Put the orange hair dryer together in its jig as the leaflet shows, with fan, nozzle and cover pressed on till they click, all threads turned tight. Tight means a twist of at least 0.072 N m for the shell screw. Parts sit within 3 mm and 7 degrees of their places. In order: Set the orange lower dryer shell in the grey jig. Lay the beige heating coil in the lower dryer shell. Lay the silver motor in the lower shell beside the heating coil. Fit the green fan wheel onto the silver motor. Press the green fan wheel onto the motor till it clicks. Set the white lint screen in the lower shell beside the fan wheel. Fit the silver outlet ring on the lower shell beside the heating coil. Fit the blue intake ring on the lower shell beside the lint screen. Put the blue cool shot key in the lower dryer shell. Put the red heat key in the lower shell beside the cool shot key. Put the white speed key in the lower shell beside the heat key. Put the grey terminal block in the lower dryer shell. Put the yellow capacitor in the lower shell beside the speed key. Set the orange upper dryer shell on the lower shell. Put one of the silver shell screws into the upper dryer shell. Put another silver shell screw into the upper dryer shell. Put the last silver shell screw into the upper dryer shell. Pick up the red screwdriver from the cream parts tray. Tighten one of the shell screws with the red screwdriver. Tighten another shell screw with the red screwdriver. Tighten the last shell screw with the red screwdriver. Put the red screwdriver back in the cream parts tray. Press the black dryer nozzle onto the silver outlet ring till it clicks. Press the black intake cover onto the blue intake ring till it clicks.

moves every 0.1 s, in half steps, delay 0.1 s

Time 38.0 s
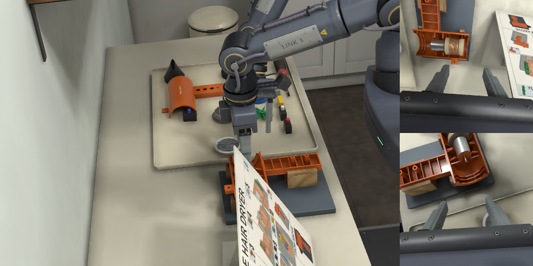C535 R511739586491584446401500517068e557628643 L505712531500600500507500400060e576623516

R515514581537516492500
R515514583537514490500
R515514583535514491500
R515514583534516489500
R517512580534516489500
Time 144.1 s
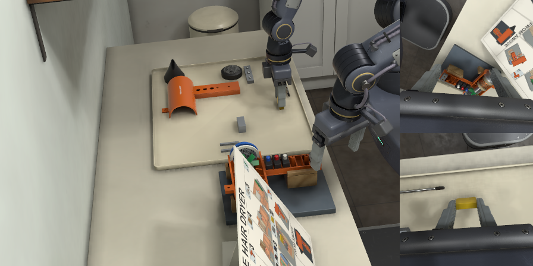C535 R534756643501600500506500400037e562625653 L549710517489598518415500447089e623613511

R501466485
R502464471
R504472452
R504476430
R504476413
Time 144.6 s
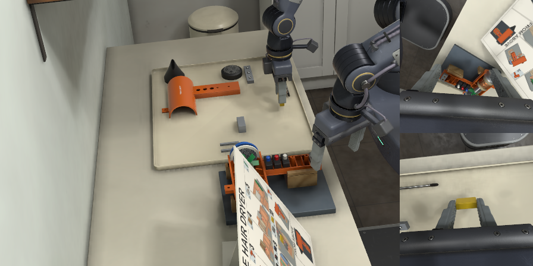C535 R534750637501600500506500400037e567621650 L550710517489598517415500447089e623613511

R505474405
R505472399
R505472397
R507472394
R505472399
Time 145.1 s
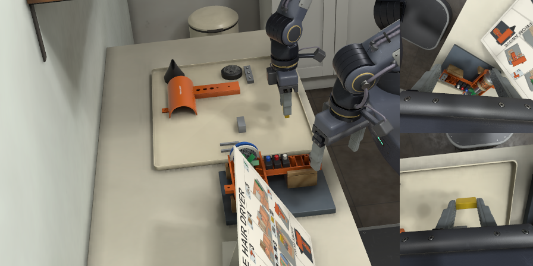C535 R535743611501600500506500400037e570619637 L549710517489598517415500447089e623613511

R505472397
R506474401
R505472399
R506472401
R506474401
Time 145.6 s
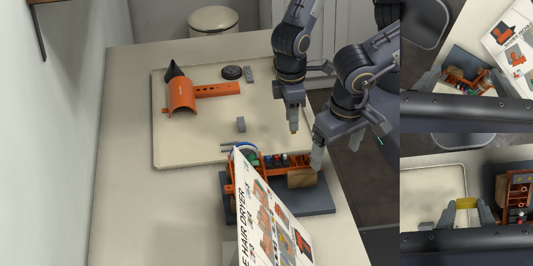C535 R536736584501600500506500400037e573620623 L549710517489598518415500447089e623613511

R505480409
R503490426
R503506444
R503522465
R503530483
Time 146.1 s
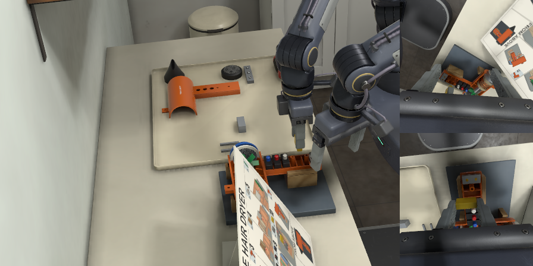C535 R537732561501600500506500400037e573624610 L549710517489598518415500447089e623613511

R501530496
R500520502
hold
hold
hold
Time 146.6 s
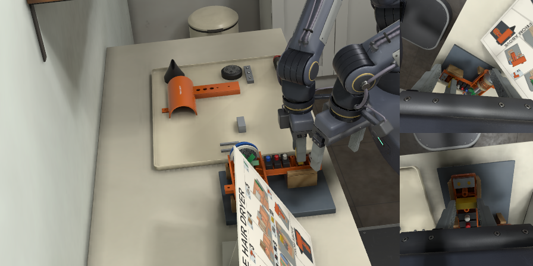C535 R537739559501600500506500400037e571627606 L549710517489598518415500447089e624613511

hold
hold
R501498504
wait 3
R502500502
R502504502
R502506502
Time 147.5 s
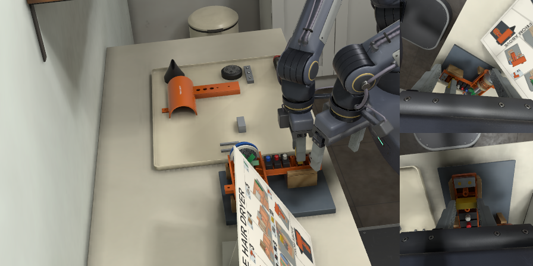C535 R537739559501600500506500400037e571627606 L549710517489598518415500447089e623613511

R502506502
R500506502
R500506502
R500506502
R503506504
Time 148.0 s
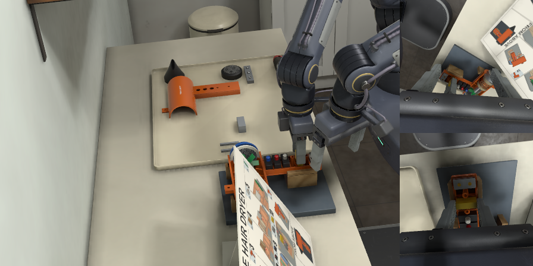C535 R537741559501600500506500400037e570628605 L549710517489598518415500447089e623613511

R503508504
R502508502
R502506502
R500502502
hold
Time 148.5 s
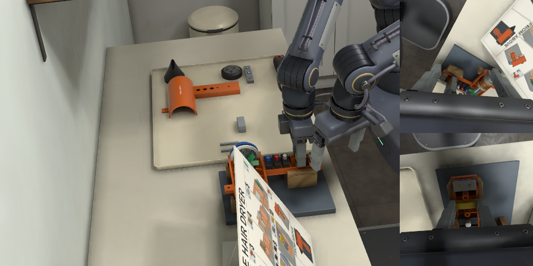C535 R537743559501600500506500400037e570629605 L549710517489598518415500447089e623613511

hold
hold
R502498502500500500510
R502498502500500500509
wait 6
R500480502
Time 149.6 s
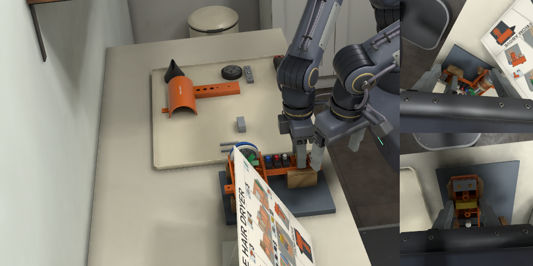C535 R537743559501600500506500400046e569629605 L549710517489598518415500447089e623613511

R501460504
R497452513
R489458527
R478474543
R471488555
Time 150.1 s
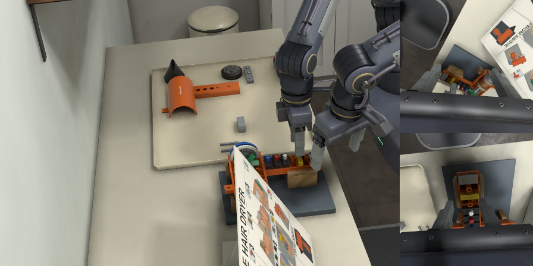C535 R536734562501600500506500400046e572625610 L550710517489598518415500447089e623613511

R464498571
R458504582500498500520
R452510592
R451512590
R453516589
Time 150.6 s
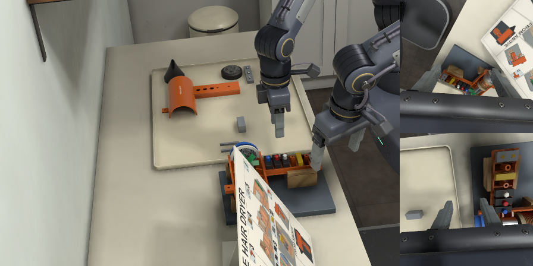C535 R525734581501600500507500400056e567623621 L549710517489598518415500447089e623613511

R453516589
R452516592
R450516592
R452516592
R454516591
